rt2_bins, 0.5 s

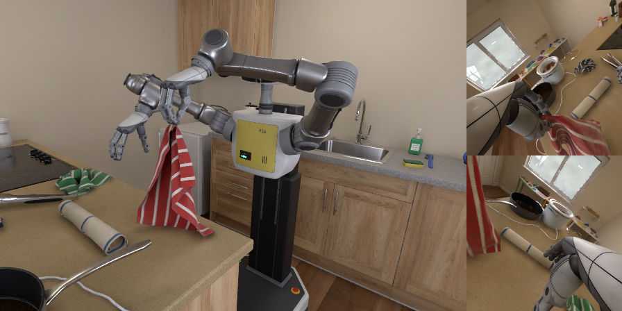R 615 -206 1113, 0 0 -100, 100 0 0, 104, tips 9 -10 133, 25 112 135, 7 113 135, -11 114 131. L 662 75 1277, 9 -2 -100, -97 23 -9, 0, tips 18 -44 132, 25 -60 134, 7 -61 134, -11 -58 132. Base. Camera 1162 657 1400, -77 -58 -28, -61 79 4

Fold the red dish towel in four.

0 127 117 128 128 128 128 0 128 128 128 128 128 128 128 128 128 128 128 128 122 112 175 127 126 138 255 128 128 128 128 128 128 128 128 128 128 128 128 128 128 128
